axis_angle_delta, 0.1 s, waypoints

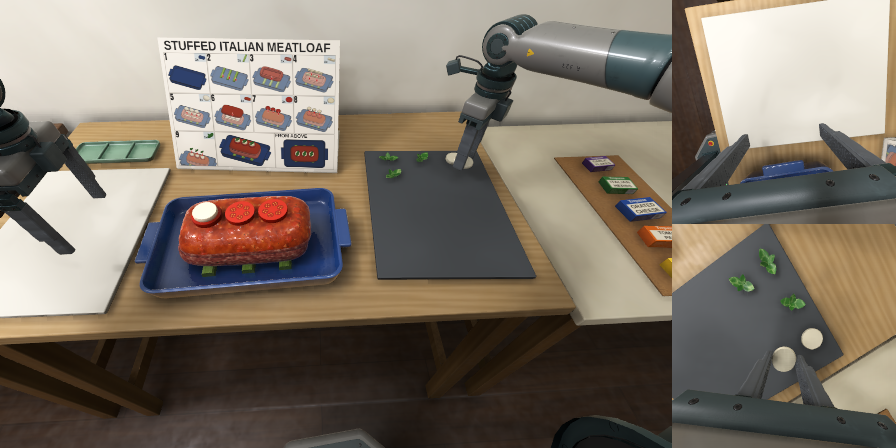R 690 -407 69, 0 0 -100, 65 -76 0, 44. L 595 401 98, 0 0 -100, 100 -8 0, 128. Base. Head -9 49. Camera 133 -12 547, 64 -10 -76, -15 -99 0

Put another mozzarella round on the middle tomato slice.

right position: -1.6 6.2 2.2; rotation: 0.40 0.86 0.33 0.2; gripper: 4.2
left position: 0.0 0.0 0.0; rotation: 0.10 -0.28 0.95 0.7
base: 0.0 -0.1 0.0
head: 0.2 0.0
